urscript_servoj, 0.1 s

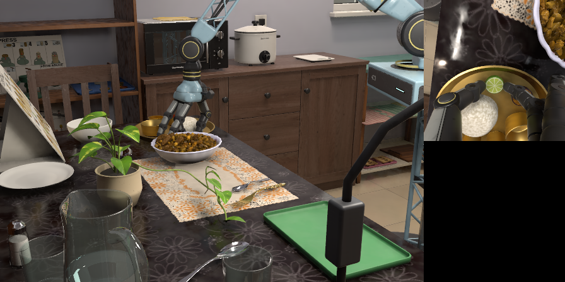R joints 17 49 8 95 -8 36 -43, 766 -135 30, 2 2 -100, 79 61 3, 35, tips 0 -30 176, 30 116 164, 0 29 178, -30 111 167. Torso joints 476. Base. Camera 782 1501 500, -5 -95 -30, -100 6 -1
servoj([0.2938, 0.8587, 0.1380, 1.6517, -0.1457, 0.6221, -0.7432])
rq_move(196)
set_thumb([0.000, -0.030, 0.176])
set_index([0.030, 0.116, 0.164])
set_middle([0.000, 0.029, 0.178])
set_ring([-0.030, 0.111, 0.167])
set_torso([0.476])
set_base([0.000, 0.000, 0.0000])

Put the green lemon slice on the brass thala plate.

rq_move(221)
set_thumb([0.000, -0.029, 0.176])
set_index([0.030, 0.117, 0.164])
set_middle([0.000, 0.027, 0.178])
set_base([0.000, 0.000, 0.0005])
